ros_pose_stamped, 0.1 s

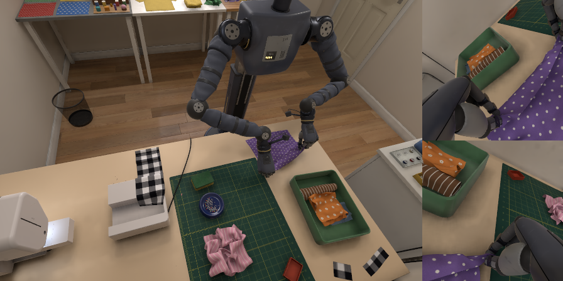R 527 -106 774, 4 20 -98, 98 -20 0, 0, tips 12 40 125, 17 51 126, 6 45 63, -10 43 56, -22 42 51. L 447 112 811, 14 0 -99, -98 12 -14, 0, tips 15 -38 125, 17 -51 126, 6 -45 62, -10 -43 56, -22 -42 51. Base. Camera 874 -573 1677, -54 23 -81, 28 96 8
right_pose: {position: {x: 0.5267, y: -0.1057, z: 0.7741}, orientation: {x: -0.771, y: -0.629, z: -0.080, w: 0.066}}
right_gripper: {position: 0.0000}
right_thumb: {thumb_x: 0.0125, thumb_y: 0.0400, thumb_z: 0.1251}
right_index: {index_x: 0.0172, index_y: 0.0511, index_z: 0.1256}
right_middle: {middle_x: 0.0063, middle_y: 0.0448, middle_z: 0.0627}
right_ring: {ring_x: -0.0101, ring_y: 0.0427, ring_z: 0.0556}
right_little: {little_x: -0.0219, little_y: 0.0418, little_z: 0.0509}
left_pose: {position: {x: 0.4473, y: 0.1117, z: 0.8115}, orientation: {x: -0.662, y: 0.746, z: -0.046, w: 0.052}}
left_gripper: {position: 0.0000}
left_thumb: {thumb_x: 0.0153, thumb_y: -0.0380, thumb_z: 0.1249}
left_index: {index_x: 0.0175, index_y: -0.0513, index_z: 0.1257}
left_middle: {middle_x: 0.0063, middle_y: -0.0448, middle_z: 0.0625}
left_ring: {ring_x: -0.0099, ring_y: -0.0429, ring_z: 0.0560}
left_little: {little_x: -0.0216, little_y: -0.0416, little_z: 0.0513}
base: {forward: 0.0000, left: 0.0000, turn_left: 0.000}

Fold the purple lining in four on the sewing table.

right_pose: {position: {x: 0.5267, y: -0.1056, z: 0.7741}, orientation: {x: -0.771, y: -0.628, z: -0.080, w: 0.066}}
right_thumb: {thumb_x: 0.0177, thumb_y: 0.0670, thumb_z: 0.1138}
right_index: {index_x: 0.0208, index_y: 0.0271, index_z: 0.1137}
right_middle: {middle_x: 0.0063, middle_y: 0.0442, middle_z: 0.0633}
right_ring: {ring_x: -0.0106, ring_y: 0.0425, ring_z: 0.0558}
right_little: {little_x: -0.0215, little_y: 0.0418, little_z: 0.0510}
left_pose: {position: {x: 0.4507, y: 0.1131, z: 0.8128}, orientation: {x: -0.662, y: 0.746, z: -0.049, w: 0.056}}
left_gripper: {position: 0.0003}
left_thumb: {thumb_x: 0.0171, thumb_y: -0.0601, thumb_z: 0.1158}
left_index: {index_x: 0.0203, index_y: -0.0294, index_z: 0.1159}
left_middle: {middle_x: 0.0063, middle_y: -0.0449, middle_z: 0.0624}
left_ring: {ring_x: -0.0103, ring_y: -0.0424, ring_z: 0.0562}
left_little: {little_x: -0.0209, little_y: -0.0415, little_z: 0.0509}
